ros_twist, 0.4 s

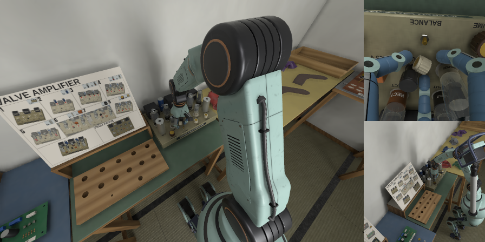R 434 -57 71, -1 0 -100, 43 90 0, 40, tips 0 -28 146, 24 14 147, -24 14 147. Base. Camera 43 170 629, 55 -34 -77, -52 -85 0

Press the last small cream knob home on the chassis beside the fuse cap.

twist: {linear: {x: 0.000, y: 0.000, z: 0.000}, angular: {x: 0.00, y: 0.00, z: 0.00}}
gripper: {position: 0.023}
thumb: {thumb_x: 0.000, thumb_y: 0.017, thumb_z: 0.001}
index: {index_x: -0.014, index_y: -0.009, index_z: 0.000}
middle: {middle_x: 0.015, middle_y: -0.009, middle_z: 0.000}
cmd_vel: {linear: {x: 0.000, y: 0.000}, angular: {z: 0.000}}
